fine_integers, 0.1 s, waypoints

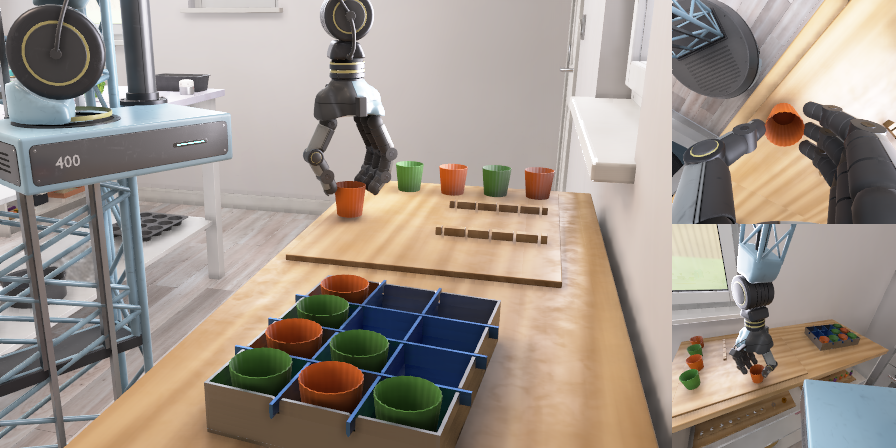R 304 385 78, 1 2 -100, 40 92 2, 49, tips 0 -37 175, 30 33 178, 0 36 178, -30 34 178. Camera 1111 -466 356, -67 68 -29, 71 70 0
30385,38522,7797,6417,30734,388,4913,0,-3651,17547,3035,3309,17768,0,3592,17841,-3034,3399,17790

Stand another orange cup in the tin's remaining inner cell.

30878,37949,12981,6276,30750,365,3495,0,-3380,17486,3034,3337,17776,0,3128,17743,-3034,3375,17789
